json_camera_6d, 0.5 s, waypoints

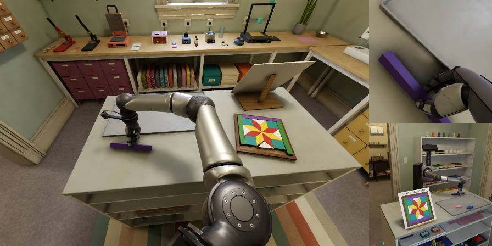R -241 94 645, -5 100 2, 5 -2 100, 12, tips 13 26 105, 20 51 106, 5 50 105, -8 36 47. Base. Head -50 47. Camera 557, 0 -68 -73
{"arm": {"position": [-0.241, 0.094, 0.645], "rotation": [-0.998, -0.053, 0.045, 0.046, -0.022, 0.999], "gripper": 0.012, "thumb": [0.013, 0.026, 0.105], "index": [0.020, 0.051, 0.106], "middle": [0.005, 0.050, 0.105], "ring": [-0.008, 0.036, 0.047]}, "base": [0.000, 0.000, 0.000], "head": [-0.874, 0.820]}

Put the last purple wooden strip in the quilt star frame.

{"arm": {"position": [-0.240, 0.086, 0.651], "rotation": [-0.998, -0.047, 0.050, 0.052, -0.038, 0.998], "gripper": 0.016, "thumb": [0.013, 0.024, 0.105], "index": [0.020, 0.054, 0.106], "middle": [0.005, 0.053, 0.105], "ring": [-0.008, 0.036, 0.047]}, "base": [0.000, 0.000, 0.000], "head": [-0.874, 0.820]}
